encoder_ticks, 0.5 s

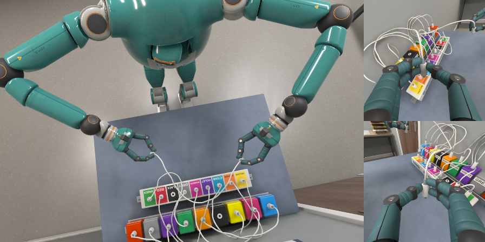R joints 66 88 -68 124 135 -2 28, 496 -145 157, 51 77 -37, 85 -52 8, 7, tips 0 -11 145, 12 11 146, -12 14 146. L joints 88 86 -77 108 135 -17 27, 583 169 227, 52 -73 -44, -85 -45 -26, 7, tips 0 11 145, 12 -12 146, -12 -13 146. Torso joints 438. Base. Camera 618 -48 992, -26 5 -97, 18 98 0
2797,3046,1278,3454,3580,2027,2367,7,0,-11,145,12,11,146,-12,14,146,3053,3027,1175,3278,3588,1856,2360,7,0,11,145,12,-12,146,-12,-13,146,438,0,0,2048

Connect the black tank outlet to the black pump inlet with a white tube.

2831,2905,1165,3434,3634,2387,2310,0,0,5,136,12,-2,140,-12,1,140,3048,2870,1147,3193,3584,2127,2387,0,0,-6,137,12,0,141,-12,1,141,438,0,0,2048
